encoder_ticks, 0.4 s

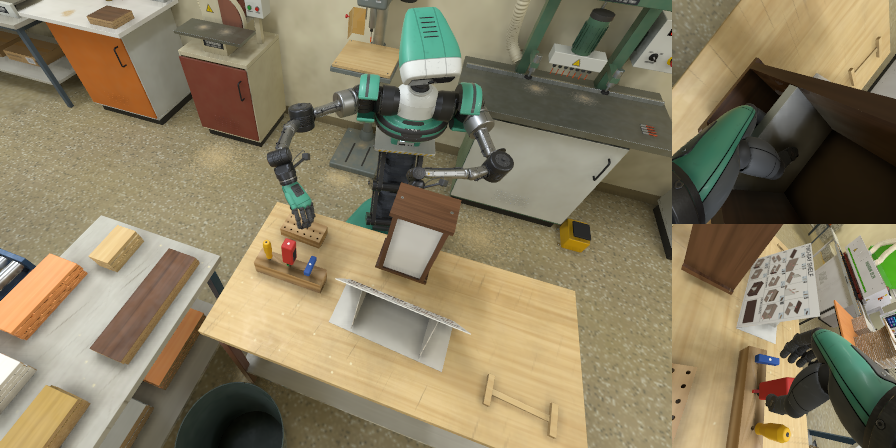R joints 96 57 -73 62 104 -73 -53, 623 -390 279, 15 -10 -98, 61 79 1, 57, tips 15 11 124, 21 83 125, 4 83 125, -12 83 122, -28 85 110. L joints 82 24 -83 103 26 -86 -127, 607 12 230, 97 -22 -7, -2 -39 92, 6, tips 24 -41 122, 21 -65 128, 4 -59 125, -12 -54 120, -27 -51 108. Torso joints 266. Base. Camera 1337 -215 1209, -60 -4 -80, -11 99 3
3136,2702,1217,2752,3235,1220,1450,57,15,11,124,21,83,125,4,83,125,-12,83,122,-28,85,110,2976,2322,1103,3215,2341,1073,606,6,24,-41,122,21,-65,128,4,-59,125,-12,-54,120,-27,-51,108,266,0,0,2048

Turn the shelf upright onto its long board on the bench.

3135,2708,1217,2762,3236,1222,1453,57,15,11,124,21,83,125,4,83,125,-12,83,122,-28,85,109,3021,2305,1048,3208,2310,996,537,0,24,-81,93,19,-25,109,5,-42,117,-12,-50,119,-27,-51,108,267,0,0,2048
